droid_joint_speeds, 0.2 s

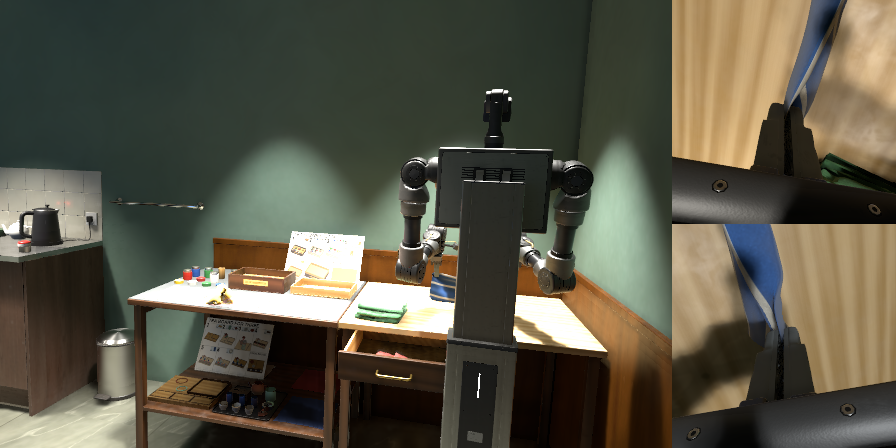R joints 10 1 -27 107 9 -98 -74, 493 -109 970, 32 8 -95, 95 3 32, 3. L joints 6 3 -15 113 5 -99 -78, 484 191 970, 32 -3 -95, -95 -3 -32, 3. Torso joints 939. Base. Camera -1644 58 1423, 95 28 -12, 28 -96 3

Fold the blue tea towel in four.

[-0.10, 0.04, -0.03, -0.04, 0.00, 0.17, 0.03, 0.97, -0.12, 0.01, 0.03, -0.04, -0.01, 0.19, -0.04, 0.97, 0.000, 0.000, 0.000, 0.00]
